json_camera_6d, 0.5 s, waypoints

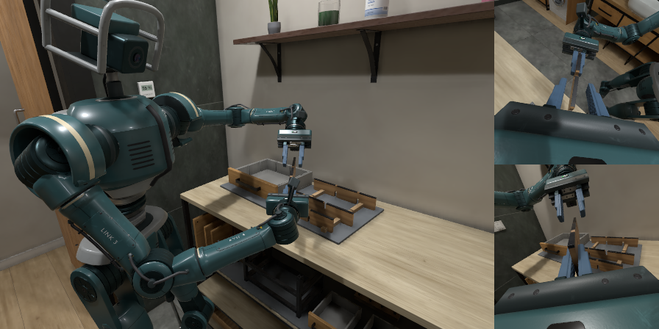R 130 76 839, 22 -35 91, 97 2 -22, 7. L 145 -6 889, -15 84 -52, -97 -4 23, 38. Base. Camera 1411, -5 -94 -34
{"right": {"position": [0.130, 0.076, 0.839], "rotation": [-0.056, -0.938, -0.343, 0.974, 0.024, -0.225], "gripper": 0.007}, "left": {"position": [0.145, -0.006, 0.889], "rotation": [-0.175, -0.543, -0.821, -0.972, -0.036, 0.231], "gripper": 0.038}, "base": [0.000, 0.000, 0.000]}

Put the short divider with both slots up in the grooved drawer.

{"right": {"position": [0.130, 0.076, 0.839], "rotation": [-0.056, -0.937, -0.345, 0.974, 0.024, -0.225], "gripper": 0.000}, "left": {"position": [0.145, 0.026, 0.902], "rotation": [-0.175, -0.546, -0.819, -0.974, -0.025, 0.226], "gripper": 0.028}, "base": [0.000, 0.000, 0.000]}
